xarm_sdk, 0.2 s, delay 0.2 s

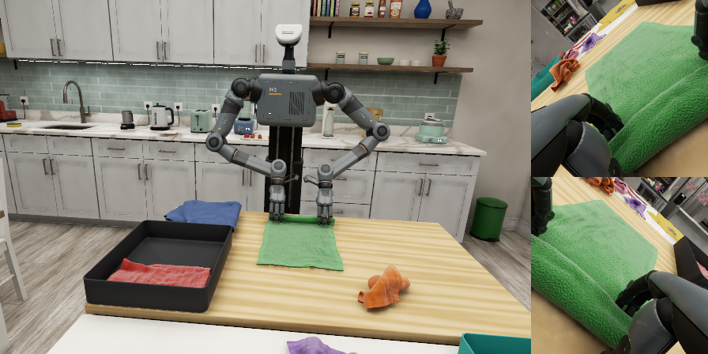R 347 -3 803, -1 -1 -100, 100 1 -1, 55, tips 17 10 124, 27 81 125, 6 81 124, -16 80 121. L 353 183 803, 1 1 -100, -100 0 -1, 53, tips 17 -11 124, 27 -80 124, 6 -81 125, -16 -81 121. Base. Camera 1736 33 1388, -96 -7 -28, -8 100 3
right.set_servo_cartesian([347.3, -3.0, 803.2, -179.6, 0.4, 90.7])
right.set_gripper_position(484)
right.move_thumb(16.9, 10.0, 123.6)
right.move_index(26.7, 81.4, 124.6)
right.move_middle(5.6, 80.9, 124.4)
right.move_ring(-15.6, 80.4, 121.2)
left.set_servo_cartesian([352.7, 183.2, 803.3, -179.4, 0.7, -89.8])
left.set_gripper_position(467)
left.move_thumb(17.2, -11.2, 123.6)
left.move_index(26.6, -79.8, 124.4)
left.move_middle(5.6, -81.2, 124.7)
left.move_ring(-15.7, -81.2, 121.3)
base.move(0.0, 0.0, 0.0)

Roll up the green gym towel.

right.set_servo_cartesian([344.3, -2.9, 803.2, -179.6, 0.4, 90.7])
right.set_gripper_position(388)
right.move_thumb(16.9, 19.2, 123.1)
right.move_index(26.5, 75.1, 124.2)
right.move_middle(5.6, 76.3, 123.9)
right.move_ring(-14.9, 74.0, 121.2)
left.set_servo_cartesian([349.8, 183.1, 803.2, -179.5, 0.7, -89.8])
left.set_gripper_position(195)
left.move_thumb(18.7, -36.0, 119.6)
left.move_index(25.4, -65.3, 122.5)
left.move_middle(5.6, -72.3, 123.2)
left.move_ring(-14.4, -72.7, 121.3)
